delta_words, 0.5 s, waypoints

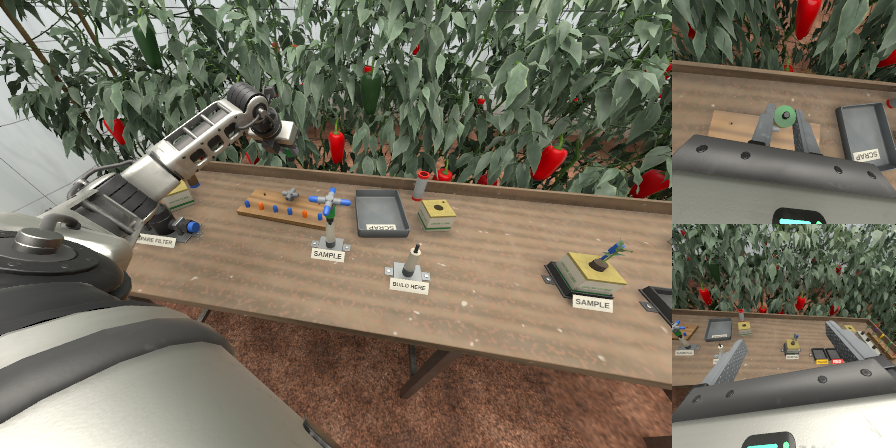R 381 -1 -21, 30 29 91, 92 -35 -19, 110. L -134 296 616, 19 76 61, 95 1 -31, 25. Base. Head 32 44. Camera 490, 0 69 72, 100 0 0

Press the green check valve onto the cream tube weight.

R right 0 L right 159 up 34 near 107 cw 28 close 25 B500500500
